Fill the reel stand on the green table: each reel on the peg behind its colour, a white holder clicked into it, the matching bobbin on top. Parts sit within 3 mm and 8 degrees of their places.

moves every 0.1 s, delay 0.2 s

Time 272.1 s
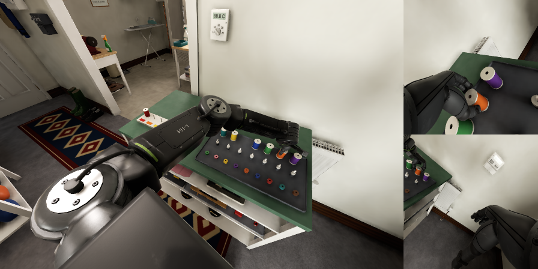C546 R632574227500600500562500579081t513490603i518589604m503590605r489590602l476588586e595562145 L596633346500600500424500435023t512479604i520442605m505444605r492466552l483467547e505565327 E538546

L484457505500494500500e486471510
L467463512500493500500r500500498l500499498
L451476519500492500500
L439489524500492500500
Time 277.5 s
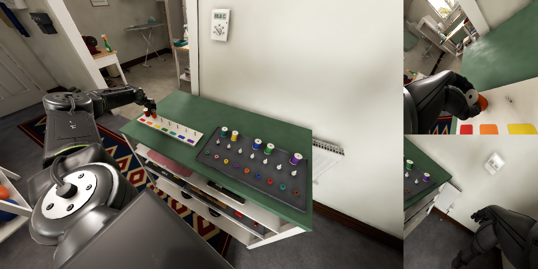C546 R633573227500600500562500579081t513490603i518589604m503590605r489590602l476588586e596562145 L426627417500600500492500400023t513479604i520443605m505445605r492464547l482465543e411559325 E538546

hold
hold
L501501499
hold
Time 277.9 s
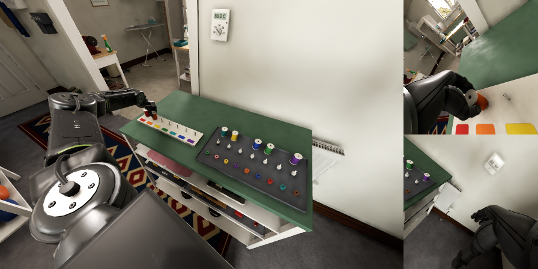C546 R633573227500600500562500579081t513490603i518589604m503590605r489590602l476588586e596562145 L426631418500600500492500400023t512479604i520443605m505444605r492464547l482465543e412560325 E538546

hold
L500500499t502487497i499506498m500505498
Lt501496499i500502499m500502499
Lt500501500i500499500m500499500
Lt500501500i500499500m500499500
Lt500502500i500498500m500498500
Lt500502500i500498500m500498500
Lt501505500i500494500m500493500r500501501l500500501
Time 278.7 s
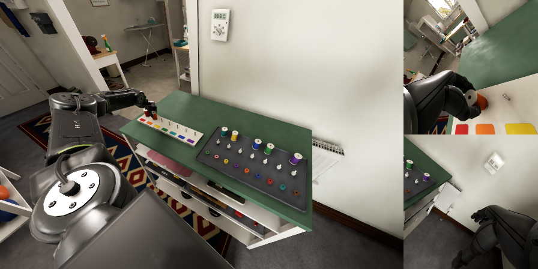C546 R633573227500600500562500579081t513490603i518589604m503590605r489590602l476588586e596562145 L426631418500600500492500400025t512481604i520442605m505443605r492464547l482465543e412560326 E538546

Lt501506500i500494500m500491500
Lr500500504l500501503
Li500497500r500501503l501502505
Lr500501506
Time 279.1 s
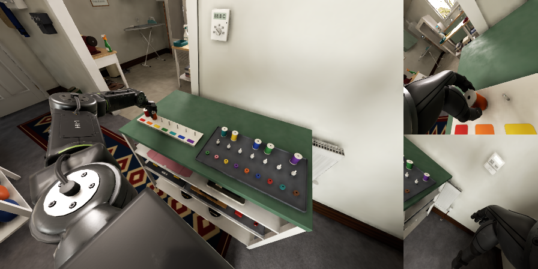C546 R633573227500600500562500579081t513490603i518589604m503590605r489590602l476588586e596562144 L426631417500600500492500400033t512484604i520438605m505439605r492465547l482465543e412560325 E538546

Ll500500503
L500497499r500501504l500500502
L500489499m501500500
L503480498500502500500
